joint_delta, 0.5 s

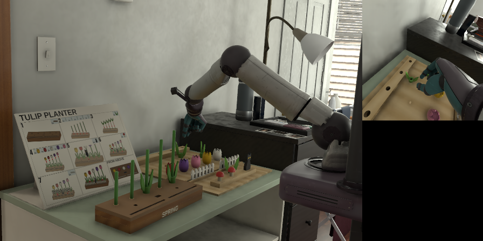R joints -17 58 -46 73 9 31 82, 723 -181 124, 37 5 -93, 13 -99 0, 5, tips 15 32 125, 15 61 126, 6 44 74, -10 40 66, -21 39 60. Torso joints 612. Base. Camera -331 1245 495, 60 -78 -17, -79 -61 5

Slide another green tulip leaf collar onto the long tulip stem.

R552547521444512489491499t500500500i499500500m500500500r500500501l500500500 B500500500
